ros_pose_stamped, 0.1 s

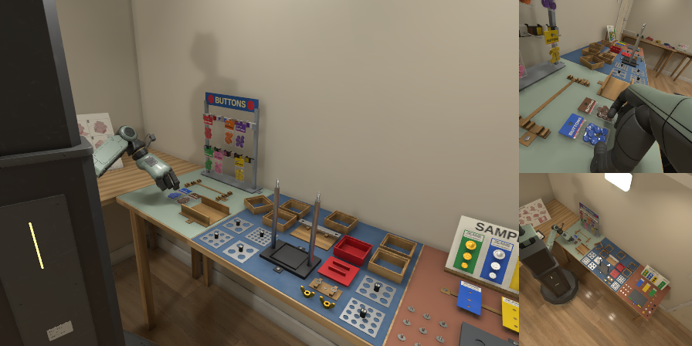R 244 -445 46, 8 -34 -94, -97 -24 0, 33, tips 21 20 133, 21 92 134, 8 53 89, -13 49 80. Base. Camera -827 -32 552, 72 -60 -36, -63 -78 4
pose: {position: {x: 0.2444, y: -0.4451, z: 0.0465}, orientation: {x: 0.774, y: -0.608, z: 0.138, w: 0.110}}
gripper: {position: 0.0330}
thumb: {thumb_x: 0.0211, thumb_y: 0.0203, thumb_z: 0.1327}
index: {index_x: 0.0209, index_y: 0.0923, index_z: 0.1344}
middle: {middle_x: 0.0081, middle_y: 0.0525, middle_z: 0.0892}
ring: {ring_x: -0.0133, ring_y: 0.0488, ring_z: 0.0800}
base: {forward: 0.0000, left: 0.0000, turn_left: 0.000}

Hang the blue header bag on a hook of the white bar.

pose: {position: {x: 0.2445, y: -0.4451, z: 0.0464}, orientation: {x: 0.772, y: -0.611, z: 0.138, w: 0.107}}
gripper: {position: 0.0328}
thumb: {thumb_x: 0.0205, thumb_y: 0.0205, thumb_z: 0.1334}
index: {index_x: 0.0206, index_y: 0.0922, index_z: 0.1344}
middle: {middle_x: 0.0081, middle_y: 0.0526, middle_z: 0.0894}
ring: {ring_x: -0.0132, ring_y: 0.0488, ring_z: 0.0801}
